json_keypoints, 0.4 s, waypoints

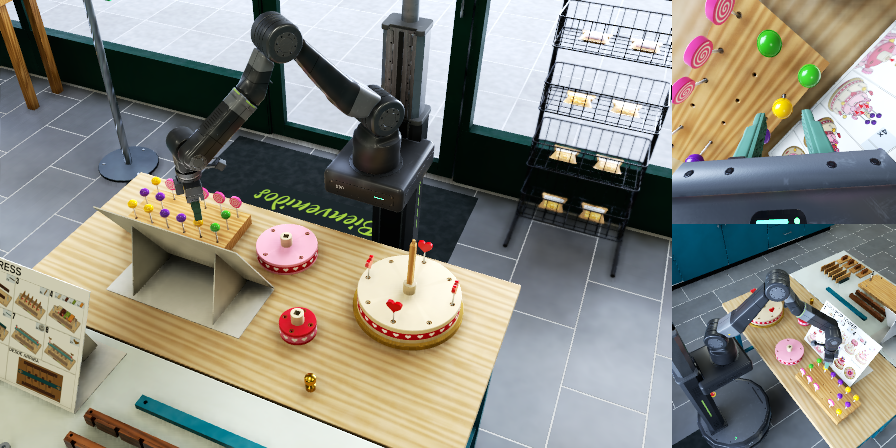R 498 -363 134, 0 1 -100, 71 70 0, 41. Base. Camera 1646 633 1346, -68 -33 -65, -43 90 -1
{"arm": {"points": [498.3, -363.4, 253.8, 476.8, -384.0, 133.6, 520.0, -341.2, 133.9]}, "base": [0.0, 0.0, 0.000]}

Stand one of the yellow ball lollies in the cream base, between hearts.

{"arm": {"points": [499.8, -364.1, 210.8, 478.3, -384.7, 90.7, 521.4, -341.9, 91.0]}, "base": [0.0, -0.1, 0.000]}
